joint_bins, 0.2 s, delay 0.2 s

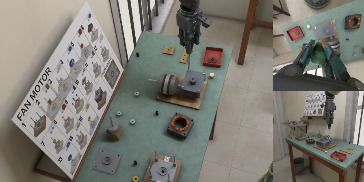R joints 99 47 84 112 -83 -89 97, 682 -163 254, -2 0 -100, 55 84 -2, 31. Torso joints 716. Camera 446 786 1278, 27 -53 -80, -93 -34 -9

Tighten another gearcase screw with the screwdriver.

129 128 128 128 127 127 52 46 126
